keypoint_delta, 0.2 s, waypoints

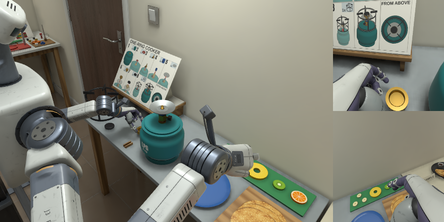R 176 481 509, -4 71 70, 100 0 6, 96, tips 15 -12 123, 24 104 125, 6 106 126, -10 40 66, -21 39 60. L -128 763 1010, 51 85 -16, -29 0 -96, 44, tips 15 -6 124, 15 -88 125, 6 -43 75, -10 -40 66, -21 -39 59. Base. Camera 820, 1 56 83, 100 -2 0

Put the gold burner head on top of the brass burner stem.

R500500500t500500500i500502499m500501500r500500500l500500500 L512518496498500496501500505t500500500i500499500m500500500r500499500l500500500 B500500500
